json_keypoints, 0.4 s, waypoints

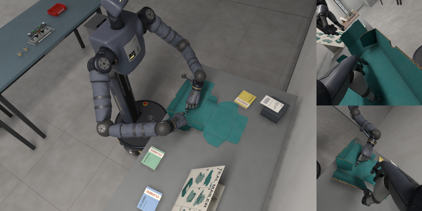R 515 -197 125, 3 21 -98, 15 96 22, 33, tips 16 14 110, 15 80 111, 6 43 74, -10 40 66, -21 39 60. L 489 10 13, 1 -1 -100, -3 100 -1, 70, tips 15 13 122, 15 -102 125, 6 -44 75, -10 -40 67, -21 -39 59. Base. Camera 837 -760 1255, -36 45 -82, 86 51 -10
{"right": {"points": [511.4, -222.2, 242.4, 511.4, -222.3, 119.5, 519.4, -171.0, 130.9], "thumb": [15.6, 13.8, 109.6], "index": [15.2, 80.3, 111.3], "middle": [6.3, 43.4, 74.0], "ring": [-9.7, 40.4, 65.9], "little": [-21.5, 39.3, 60.0]}, "left": {"points": [487.9, 12.0, 133.4, 487.8, 55.6, 12.9, 490.9, -34.7, 14.0], "thumb": [14.9, 12.7, 122.2], "index": [15.3, -101.7, 124.6], "middle": [6.0, -43.6, 74.7], "ring": [-9.9, -39.9, 66.6], "little": [-21.3, -38.8, 59.2]}, "base": [0.0, 0.0, 0.000]}

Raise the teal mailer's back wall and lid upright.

{"right": {"points": [590.4, -171.2, 246.2, 589.0, -188.9, 123.7, 592.4, -128.4, 130.1], "thumb": [15.6, 7.8, 117.6], "index": [15.3, 85.3, 118.3], "middle": [6.3, 43.5, 73.8], "ring": [-9.8, 40.7, 65.7], "little": [-20.9, 39.1, 59.9]}, "left": {"points": [487.6, 13.2, 120.3, 486.5, 51.0, 0.3, 488.9, -24.6, 0.3], "thumb": [16.9, 8.4, 123.2], "index": [17.3, -91.8, 127.0], "middle": [6.0, -43.7, 74.9], "ring": [-9.8, -40.4, 66.3], "little": [-21.1, -38.8, 59.0]}, "base": [-0.1, 0.0, 0.000]}
